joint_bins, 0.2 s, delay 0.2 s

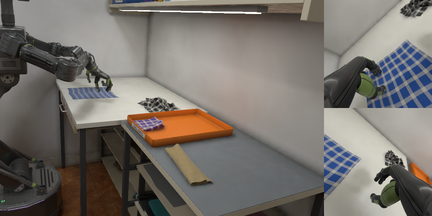R joints 68 42 -76 113 38 -82 70, 509 -137 883, 3 -1 -100, 100 -1 3, 34, tips 15 22 124, 24 72 125, 6 72 125, -10 40 66, -21 39 60. L joints 67 40 -75 114 37 -83 71, 501 126 880, 2 0 -100, -100 0 -2, 35, tips 15 -22 125, 23 -71 126, 6 -72 126, -10 -40 66, -21 -39 59. Torso joints 385. Base. Camera 138 -1774 1318, 41 86 -30, 91 -41 7

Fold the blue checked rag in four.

128 128 128 128 128 128 128 92 128 128 128 128 128 128 128 128 128 128 128 128 128 128 128 128 128 128 128 128 128 128 92 128 128 128 128 128 128 128 128 128 128 128 128 128 128 128 128 128 151 128
